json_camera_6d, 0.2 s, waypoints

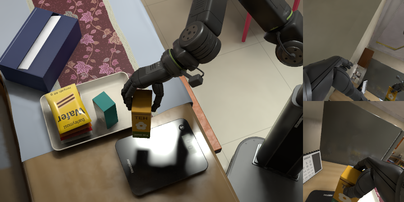R -23 12 911, -17 78 60, -98 -11 -14, 40, tips 13 11 105, 17 64 105, 3 64 105, -10 63 102, -23 74 92. L 530 141 790, -93 -22 28, 36 -55 75, 81, tips 13 10 103, 18 -89 104, 3 -89 105, -11 -90 102, -24 -88 86. Camera 1024, 0 -50 -86
{"right": {"position": [-0.023, 0.012, 0.911], "rotation": [0.039, 0.612, -0.790, -0.984, -0.113, -0.136], "gripper": 0.040, "thumb": [0.013, 0.011, 0.105], "index": [0.017, 0.064, 0.105], "middle": [0.003, 0.064, 0.105], "ring": [-0.010, 0.063, 0.102], "little": [-0.023, 0.074, 0.092]}, "left": {"position": [0.530, 0.141, 0.790], "rotation": [0.010, -0.803, -0.596, 0.357, -0.554, 0.752], "gripper": 0.081, "thumb": [0.013, 0.010, 0.103], "index": [0.018, -0.089, 0.104], "middle": [0.003, -0.089, 0.105], "ring": [-0.011, -0.090, 0.102], "little": [-0.024, -0.088, 0.086]}}

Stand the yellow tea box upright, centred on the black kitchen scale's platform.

{"right": {"position": [-0.006, 0.038, 0.913], "rotation": [0.204, 0.594, -0.778, -0.975, 0.048, -0.219], "gripper": 0.026, "thumb": [0.014, 0.026, 0.103], "index": [0.017, 0.054, 0.104], "middle": [0.003, 0.060, 0.105], "ring": [-0.010, 0.061, 0.101], "little": [-0.023, 0.075, 0.091]}, "left": {"position": [0.530, 0.141, 0.790], "rotation": [0.011, -0.803, -0.596, 0.357, -0.554, 0.752], "gripper": 0.081, "thumb": [0.013, 0.010, 0.103], "index": [0.018, -0.089, 0.104], "middle": [0.003, -0.089, 0.105], "ring": [-0.011, -0.090, 0.102], "little": [-0.024, -0.088, 0.086]}}
